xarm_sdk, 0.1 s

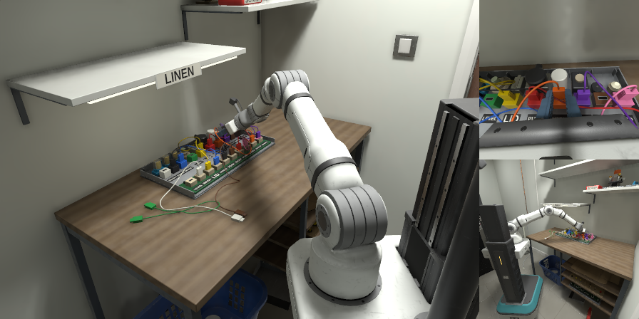R 362 -779 67, 69 -44 -57, -54 -84 -1, 21. Base. Camera 268 553 651, 1 -88 -47, -100 1 -4
arm.set_servo_cartesian([361.8, -778.8, 67.1, -179.1, -55.1, -33.4])
arm.set_gripper_position(161)
base.move(0.0, 0.0, 0.0)

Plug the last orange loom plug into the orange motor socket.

arm.set_servo_cartesian([361.8, -778.8, 60.9, -179.1, -55.0, -33.4])
arm.set_gripper_position(0)
